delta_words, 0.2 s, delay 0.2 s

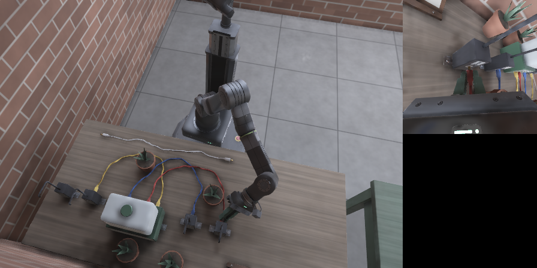R 87 1075 210, -67 61 -43, -72 -67 17, 13. Base. Camera 1981, 0 88 48, 100 0 0

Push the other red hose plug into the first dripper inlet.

R left 5 down 1 near 15 tipnear 1 ccw 1 close 13 B500500500
